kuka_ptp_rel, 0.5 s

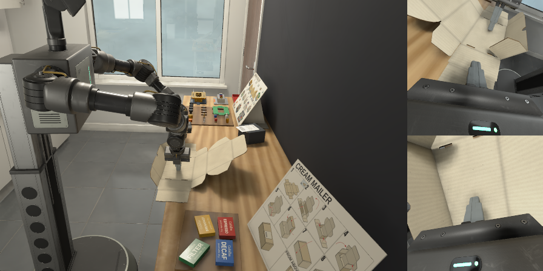R joints 84 9 -121 90 -36 -5 -92, 501 7 17, 6 37 -93, 99 -16 0, 0. L joints 70 48 -113 80 -9 39 -131, 533 225 42, 6 -87 -50, -100 -7 0, 0. Torso joints 791. Base. Camera 448 -1234 746, 12 90 -41, 99 -11 4

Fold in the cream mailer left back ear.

R: PTP_REL {A1 -0.02, A2 -0.01, A3 0.00, A4 -0.07, A5 0.01, A6 0.07, A7 -0.04}
R: GRIP(0.3)
L: PTP_REL {A1 -0.28, A2 -5.09, A3 0.76, A4 -9.97, A5 -0.44, A6 5.37, A7 0.85}
